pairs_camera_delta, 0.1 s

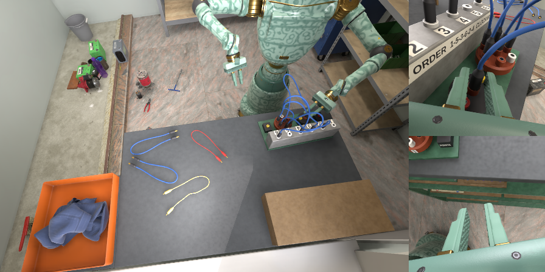R 182 -287 1094, 27 80 53, -92 38 -11, 22. L 549 -117 1076, -77 63 13, -53 -73 43, 22. Base. Camera 1028, -7 -45 -89

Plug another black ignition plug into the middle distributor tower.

R: position x=+0 y=+0 z=+0 | L: position x=+2 y=-2 z=-2 rotation rx=-0.1 ry=+0.0 rz=+0.0 grip=+7 | base forward=+0 left=+0 turn_left=+0.0
